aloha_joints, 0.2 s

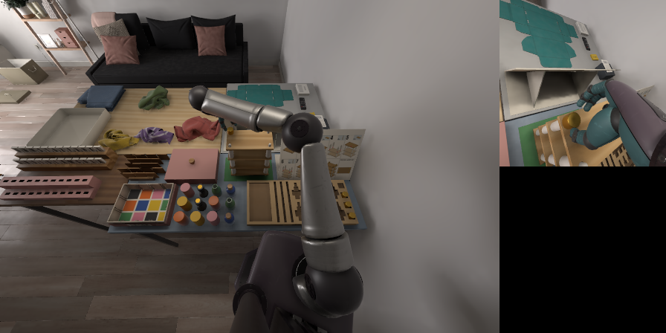R joints -33 65 62 55 90 -92 -78, 504 487 317, 0 -1 -100, 93 -37 0, 38, tips 15 20 124, 24 73 125, 6 74 125, -10 40 66, -22 39 59. Torso joints 798. Camera 7 183 869, 49 20 -85, 38 -92 0
[-0.571, 1.133, 1.085, 0.960, 1.572, -1.610, -1.354, 0.40, 0.015, 0.020, 0.124, 0.024, 0.073, 0.125, 0.006, 0.074, 0.125, -0.010, 0.040, 0.066, -0.022, 0.039, 0.059, 0.798]

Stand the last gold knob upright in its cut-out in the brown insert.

[-0.573, 1.134, 1.085, 0.957, 1.571, -1.607, -1.353, 0.40, 0.015, 0.020, 0.124, 0.024, 0.074, 0.126, 0.006, 0.074, 0.125, -0.010, 0.040, 0.065, -0.021, 0.039, 0.059, 0.798]
